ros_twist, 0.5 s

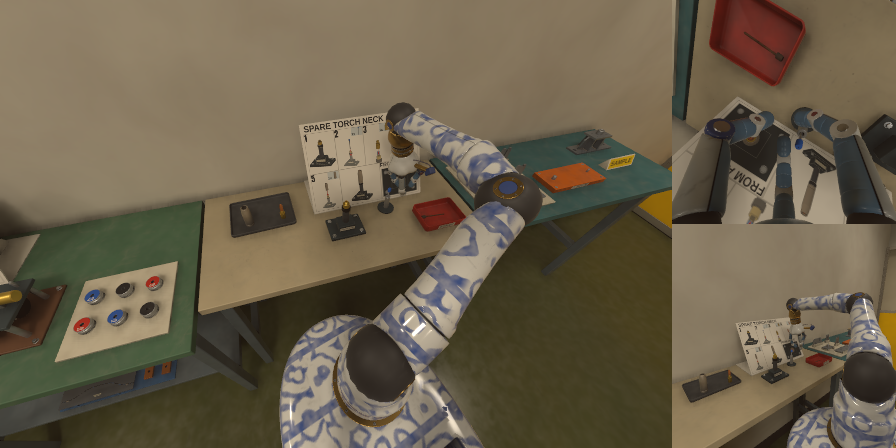R 451 -394 123, -3 -26 -96, 26 93 -26, 28, tips 0 -22 146, 19 11 147, -19 11 146. Base. Camera 8 113 679, 56 -32 -76, -49 -87 0

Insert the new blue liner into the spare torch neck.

twist: {linear: {x: 0.061, y: 0.051, z: 0.019}, angular: {x: 0.46, y: -0.05, z: 0.00}}
gripper: {position: 0.027}
thumb: {thumb_x: 0.000, thumb_y: 0.000, thumb_z: 0.000}
index: {index_x: 0.000, index_y: 0.000, index_z: 0.000}
middle: {middle_x: 0.000, middle_y: 0.000, middle_z: 0.000}
cmd_vel: {linear: {x: 0.000, y: 0.000}, angular: {z: 0.000}}
